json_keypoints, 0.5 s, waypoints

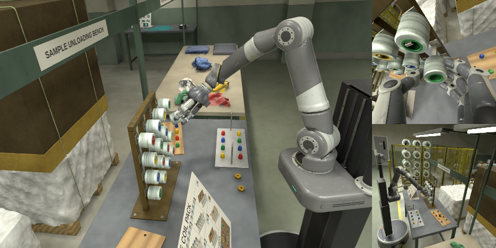R 554 -336 310, 74 20 -64, -21 -84 -50, 48, tips 0 -34 175, 30 31 178, 0 38 179, -30 24 176. Base. Camera 591 766 902, -5 -87 -50, -99 9 -5
{"arm": {"points": [465.2, -360.5, 387.1, 560.8, -307.5, 326.9, 546.8, -364.5, 292.9], "thumb": [0.0, -33.6, 175.0], "index": [30.3, 31.2, 177.7], "middle": [0.0, 37.5, 178.6], "ring": [-30.3, 23.7, 175.8]}, "base": [0.0, 0.0, 0.000]}

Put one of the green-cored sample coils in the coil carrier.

{"arm": {"points": [415.7, -412.0, 348.8, 487.5, -352.8, 268.5, 460.9, -386.6, 237.3], "thumb": [0.0, -24.2, 172.5], "index": [30.3, 25.2, 176.7], "middle": [0.0, 22.5, 175.6], "ring": [-30.3, 26.4, 176.5]}, "base": [0.1, 0.0, 0.000]}
